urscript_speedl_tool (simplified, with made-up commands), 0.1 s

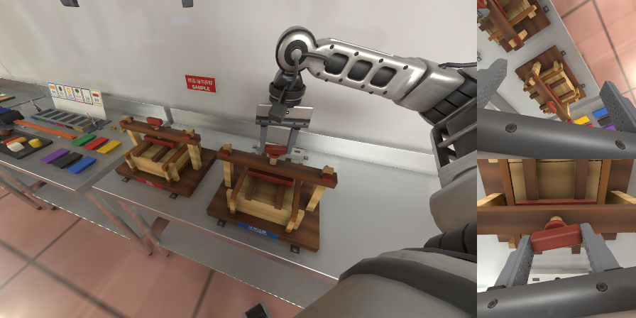R 95 257 332, 0 100 0, -99 0 14, 55. L -119 -15 260, 0 100 0, -91 0 -43, 110. Base. Head -25 42. Camera 489, 0 67 74, 100 0 0

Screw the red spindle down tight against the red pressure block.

right: speedl(in_tool([0.000, 0.000, 0.007, 0.00, 0.00, 2.14]), a=5)
right: rq_move(151)
left: speedl(in_tool([0.000, 0.000, 0.000, 0.00, 0.00, 0.00]), a=5)
left: rq_move(0)
set_base([0.000, 0.000, 0.00])
set_head([0.00, 0.00])
